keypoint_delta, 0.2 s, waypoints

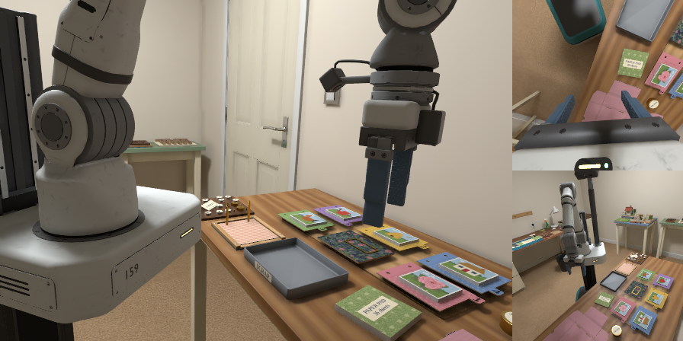R 161 118 376, 0 100 0, 59 0 81, 88. Base. Camera 363, 1 22 98, 100 -4 0

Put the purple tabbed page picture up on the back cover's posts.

R527509547497501503505500497 B500500500
